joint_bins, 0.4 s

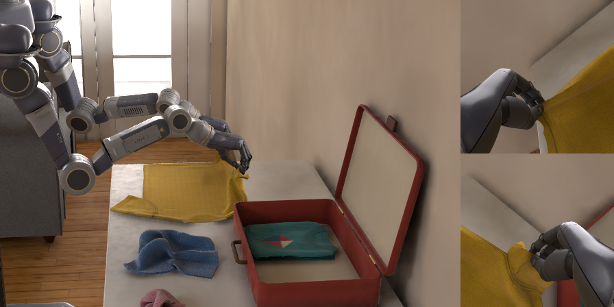R joints -7 29 -5 82 -3 -56 6, 647 -95 108, 32 4 -95, 94 12 33, 0, tips 18 50 120, 25 58 125, 4 54 124, -12 51 122, -27 53 109. L joints 35 29 -54 83 0 -49 27, 630 188 55, 32 1 -95, -95 -2 -32, 0, tips 15 -47 121, 21 -58 126, 5 -55 124, -13 -51 121, -28 -53 109. Torso joints 551. Base. Camera 420 -1970 858, 10 93 -35, 99 -10 2

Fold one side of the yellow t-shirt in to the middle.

113 90 128 159 78 151 175 0 128 128 128 128 128 128 128 128 128 128 128 128 128 128 128 143 98 126 141 99 161 127 0 128 128 128 128 128 128 128 128 128 128 128 128 128 128 128 128 128 128 128
